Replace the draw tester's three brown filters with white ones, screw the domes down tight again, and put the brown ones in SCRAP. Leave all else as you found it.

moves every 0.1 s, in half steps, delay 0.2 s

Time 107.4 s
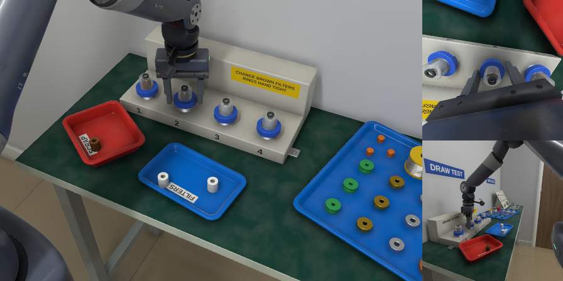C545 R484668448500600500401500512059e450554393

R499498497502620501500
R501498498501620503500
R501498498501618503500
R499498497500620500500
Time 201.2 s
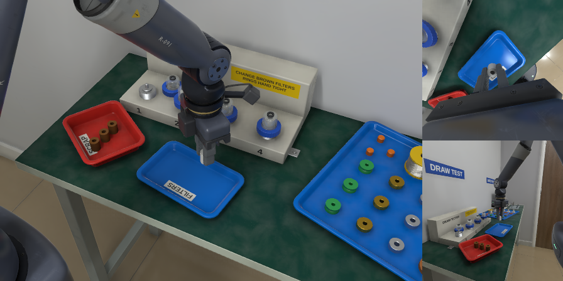C545 R495660400500600500546500411019e454535366

R444484598500474500500
R443492600500474500500
R443496600502474501500
R443500600502476501500
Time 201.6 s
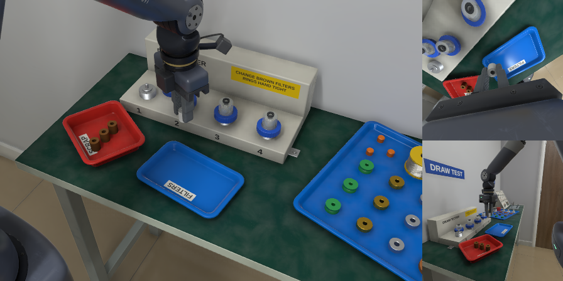C545 R483652420500600499563499422019e446534373

R444500598502478501500
R444502598502478501500
R444506596500480500500
R457520575500486500500
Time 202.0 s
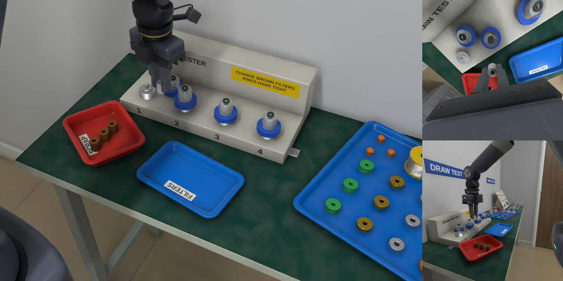C545 R473652439500600500575500433019e440540384

R476538542502492501500
R491534516502496501500
R498514504
hold
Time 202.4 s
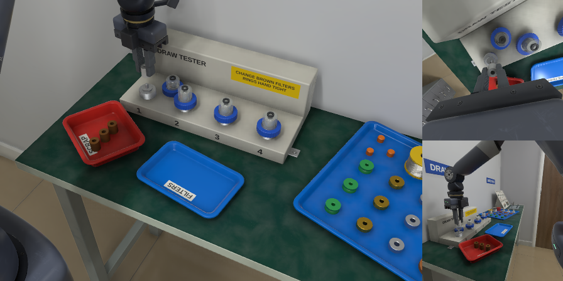C545 R462657458500600499583499444019e437548395

hold
hold
hold
R500498496
R500498494
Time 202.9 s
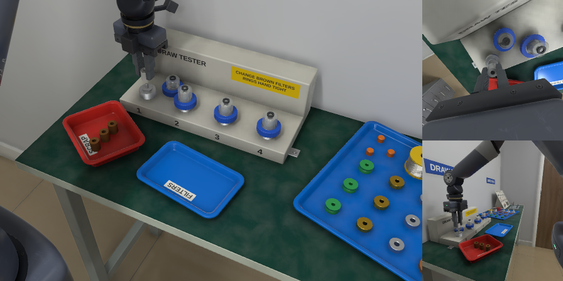C545 R462659459500600500583500444019e437549396

hold
hold
R501498498
R500502500
R500508500
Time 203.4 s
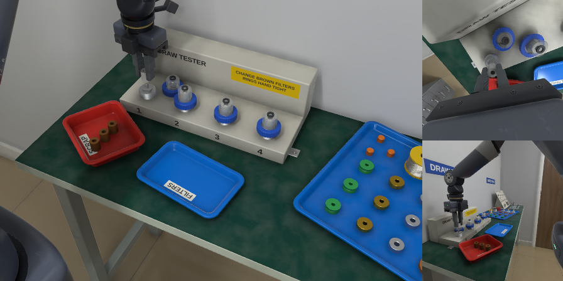C545 R462659459500600500583500444019e437549395

R500512500
R501514498
R501516498
R502516496
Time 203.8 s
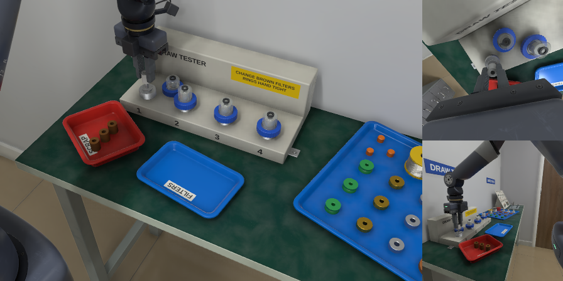C545 R462661459500600500583500444019e437550396

R501516498
R501522498
R501530498
R501534498
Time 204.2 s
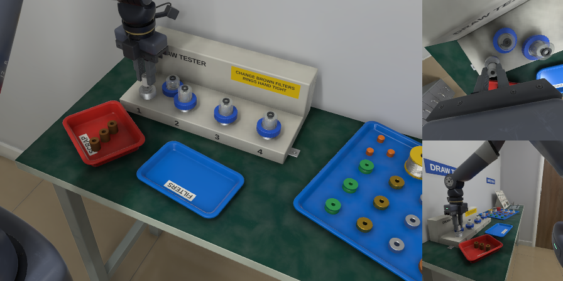C545 R462662459500600500583500444019e438551397

R501518498
hold
R501510498
R502504496
